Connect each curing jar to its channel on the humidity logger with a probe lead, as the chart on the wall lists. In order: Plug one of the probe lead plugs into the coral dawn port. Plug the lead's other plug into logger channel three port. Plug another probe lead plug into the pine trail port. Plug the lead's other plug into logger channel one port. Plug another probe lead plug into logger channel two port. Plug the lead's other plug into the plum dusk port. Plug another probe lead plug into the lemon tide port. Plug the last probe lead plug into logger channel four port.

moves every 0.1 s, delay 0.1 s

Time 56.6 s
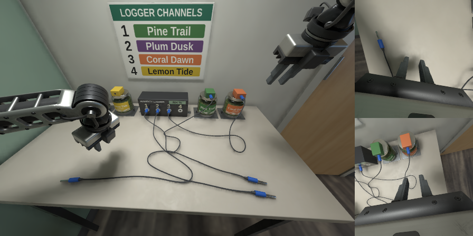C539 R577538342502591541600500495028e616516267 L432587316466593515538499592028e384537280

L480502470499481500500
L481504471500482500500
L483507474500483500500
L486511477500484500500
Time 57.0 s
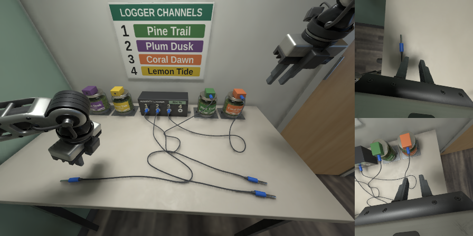C539 R577538342502591541600500495028e616516267 L423588303463593505512500599028e378537270

L490515483499487500500
L495517489499491500500
L499511494
L500504498
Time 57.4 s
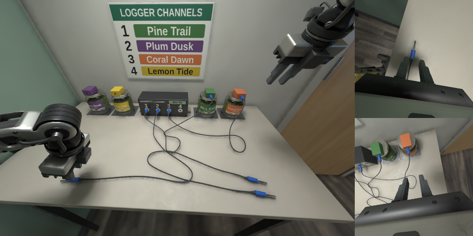C539 R577538342502591541600500495028e616516267 L419594295463593497493500600028e376539264

L500500500
hold
L500501500
L497507501501499500500
L494514501
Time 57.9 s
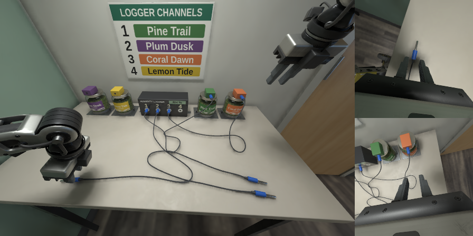C539 R577538342502591541600500495028e616516267 L419595295463593497492500600028e375539263

L493517500
L494516499
L496512500
L497508500
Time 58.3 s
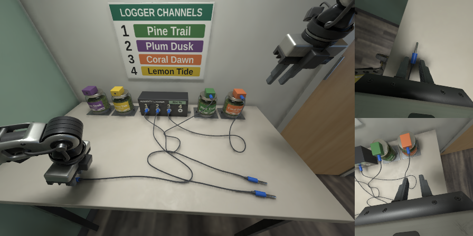C539 R577538342502591541600500495028e616516267 L416601295463593497491500600028e375540261

hold
L499501500
hold
L500500500500500501472
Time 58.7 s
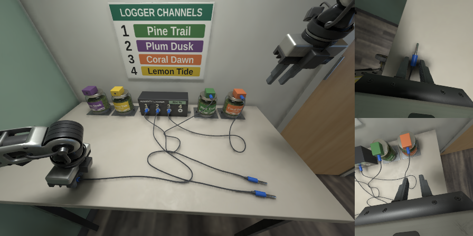C539 R577538342502591541600500495028e616516267 L416603295463593497491500600028e374541261

hold
hold
hold
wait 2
L499489502500501500500
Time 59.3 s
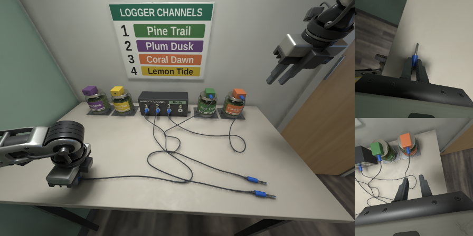C539 R577538342502591541600500495028e616516267 L416603295462592497491499600013e375541261

L498478505500503500500
L494475513500508500500
L490478521500514500500
L487483525500517500500
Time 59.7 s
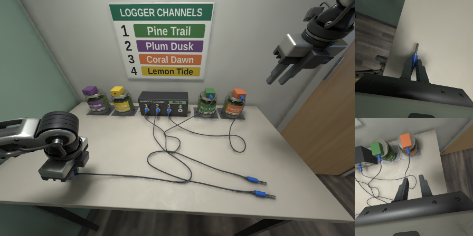C539 R577538342502591541600500495028e616516267 L414596297462593499497499600013e374539260

L487486526500518500500
L487488527500518500500
L487490527500519500500
L487490527500519500500
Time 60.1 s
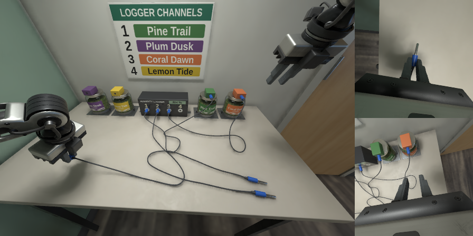C539 R577538342502591541600500495028e616516267 L409590308464593508523500597013e373537258

L487490526500518500500
L488491526500518501500
L488491526500519501500
L488491527500519500500
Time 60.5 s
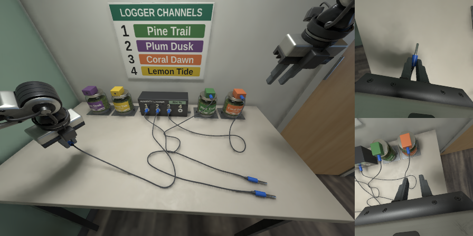C539 R577538342502591541600500495028e616516267 L403586320467593518548500588013e373536257

L488491526501518500500
L488491526501518500500
L488490526500519500500
L489490526500519500500
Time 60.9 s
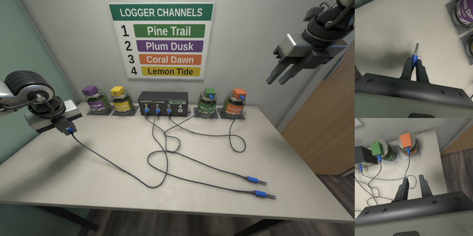C539 R577538342502591541600500495028e616516267 L398582331473593526570500571013e373536257

L489491526500519500500
L488491526500519500500
Re500500499 L488490525500518501500e503495508
L489490525501518501500
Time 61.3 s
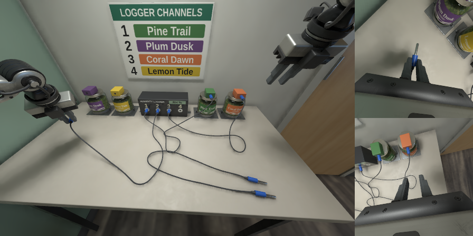C539 R577538342502591541600500495028e616516267 L393578343482593532587500549013e374535259

L489490526501519500500
L489492526500519500500
L490492527500518500500
L491492528500517501500
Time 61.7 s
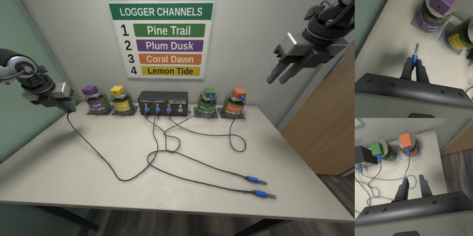C539 R577538342502591541600500495028e616516267 L388573354491593536597500523013e376533265

L493493528500516501500
L496496525500513500500
L499498521501510500500
L500499513
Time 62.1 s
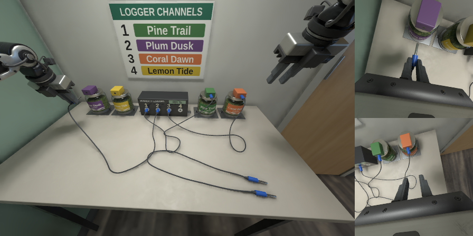C539 R577538342502591541600500495028e616516267 L385571365500593537600500500013e381533274

hold
hold
hold
hold
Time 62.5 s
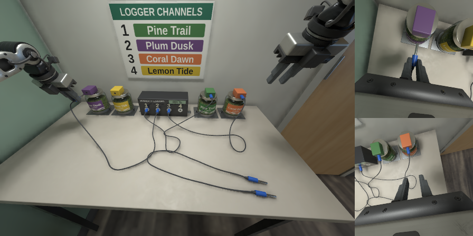C539 R577538342502591541600500495028e616516267 L385570369501592538600500496013e383533277

L501500505500501500500
L501501510
L502500512
L501500511
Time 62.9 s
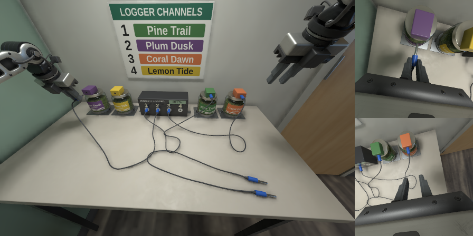C539 R577538342502591541600500495028e616516267 L386571371502593538600500495013e384532279

L500499510
L500500511
L500500513
L501500515
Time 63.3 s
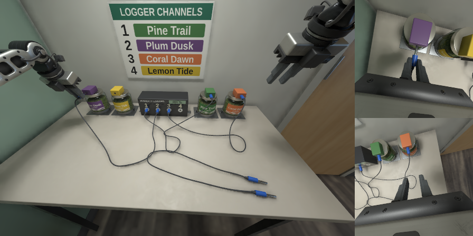C539 R577538342502591541600500495028e616516267 L386570376502592538600500495013e388532284

L501500516
L501500517
L501500516
L501500514
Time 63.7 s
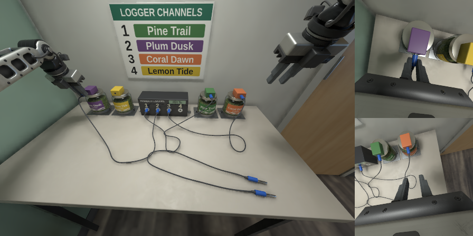C539 R577538342502591541600500495028e616516267 L386570382502593537600500495013e394531291

L500500511
hold
L501500507
R500501502 L501500503
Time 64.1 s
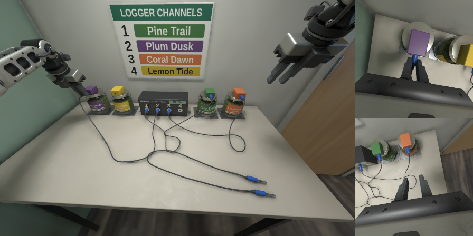C539 R577538342502591541600500495028e616516267 L386571382502594535600500495013e397531293

R500501502 L500500500
L500500497
L500500497501500500500
hold
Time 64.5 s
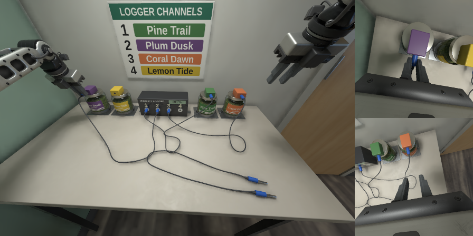C539 R577538342502591541600500495028e616516267 L386571381501592538600500495013e394531289

hold
L501499498499500500515
L500499499
L500499500
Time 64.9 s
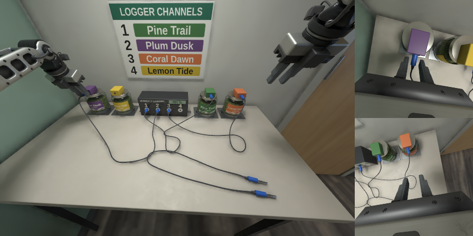C539 R577538342502591541600500495028e616516267 L386570381501593537600500495028e394531290

L500498499
L503490493501501500500
L509483487501503500500
L523486479500507500500
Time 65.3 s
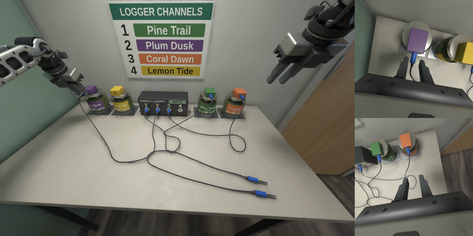C539 R577538342502591541600500495028e616516267 L387568379502592538600501494028e392531288

L537493475499510500500
L545499472499512500500
L549503472500514499500
L551506473500514499500e491501488
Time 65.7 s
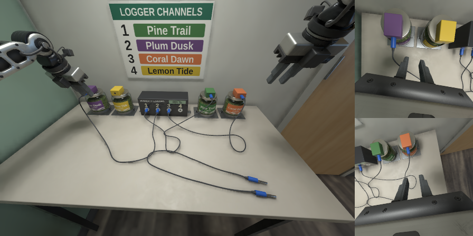C539 R577538342502591541600500495028e616516267 L403565368507593537598501479028e385531281

L551507474499514499500
L551507474499514500500
L551508473499514500500
L551508474499514499500
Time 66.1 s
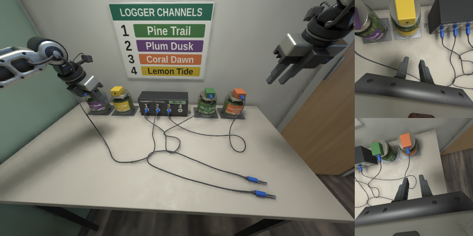C539 R577538342502591541600500495028e616516267 L425568357514593535591501460028e382532277

L551507474500514499500
L551507474500514500500
L550507474499514500500
L550507474499514499500e511498513
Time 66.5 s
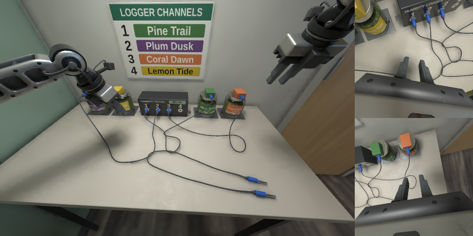C539 R577538342502591541600500495028e616516267 L447571346521593531581501442028e384534279

L550507474500514499500
L550507473500514500500
L550507473500514500500
L550507474500514500500
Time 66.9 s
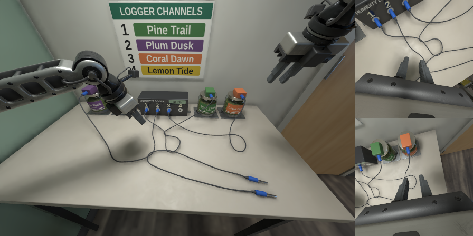C539 R577537342502591541600500495028e616516267 L468573334527593525567500426028e389533285

L549507474499514500500
L549507473499514500500
L550507473500513499500
L550507473500513499500
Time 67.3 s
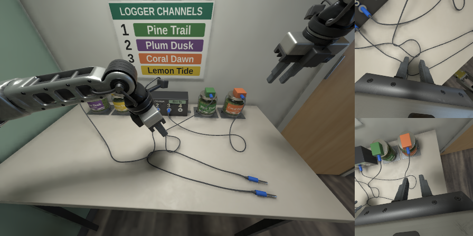C539 R577537342502591541600500495028e616516267 L490576323532593519551500414028e401534296

L549507473500514500500e539500521
L549507474500514500500e542499519
L550507473500514500500
L549507473500514500500
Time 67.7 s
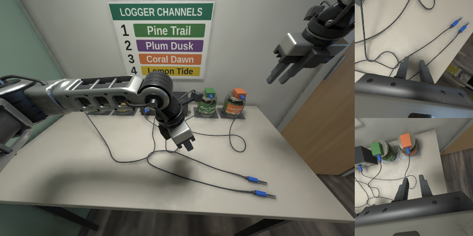C539 R577538342502591541600500495028e616516267 L511580311535593512532500405028e418535305

L549507473500514499500
L549507473500513499500
L549507473500513500500
L549508474500514500500
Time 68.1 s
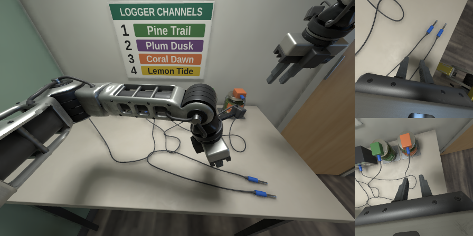C539 R577538342502591541600500495028e616516267 L532583299537593505512500401028e439537310

L548509474500514500500
L545512475500514499500
L540515477500514499500
L527519484500512500500
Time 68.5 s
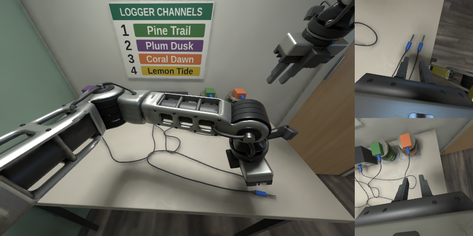C539 R577538342502591541600500495028e616516267 L550587289537593498494500400028e460539308

L514520492500509500500
L505513497500505499500
hold
L500500500
